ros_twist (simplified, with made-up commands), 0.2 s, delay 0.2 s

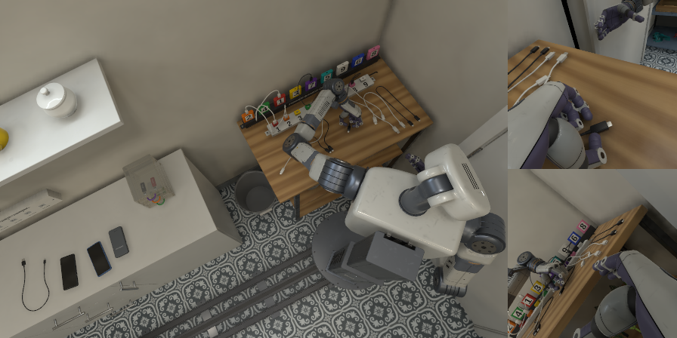R 346 -30 841, -3 100 2, 100 3 1, 96, tips 15 -12 123, 21 106 124, 4 106 125, -13 107 122, -28 104 102. L 449 261 827, -43 -9 -90, -22 98 0, 10, tips 17 -29 106, 18 -65 108, 7 -43 74, -10 -40 66, -22 -39 59. Base. Camera -270 212 2256, 23 25 -94, 42 -90 -13

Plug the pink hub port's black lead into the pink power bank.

right_twist: {linear: {x: 0.000, y: 0.000, z: 0.000}, angular: {x: 0.00, y: 0.00, z: 0.00}}
right_gripper: {position: 0.096}
right_thumb: {thumb_x: 0.000, thumb_y: 0.000, thumb_z: 0.000}
right_index: {index_x: 0.000, index_y: 0.000, index_z: 0.000}
right_middle: {middle_x: 0.000, middle_y: 0.000, middle_z: 0.000}
right_ring: {ring_x: 0.000, ring_y: 0.000, ring_z: 0.000}
right_little: {little_x: 0.000, little_y: 0.000, little_z: 0.000}
left_twist: {linear: {x: 0.000, y: -0.003, z: -0.003}, angular: {x: 0.00, y: 0.00, z: 0.00}}
left_gripper: {position: 0.010}
left_thumb: {thumb_x: 0.000, thumb_y: 0.000, thumb_z: 0.000}
left_index: {index_x: 0.000, index_y: 0.000, index_z: 0.000}
left_middle: {middle_x: 0.000, middle_y: 0.000, middle_z: 0.000}
left_ring: {ring_x: 0.000, ring_y: 0.000, ring_z: 0.000}
left_little: {little_x: 0.000, little_y: 0.000, little_z: 0.000}
cmd_vel: {linear: {x: 0.000, y: 0.000}, angular: {z: 0.00}}
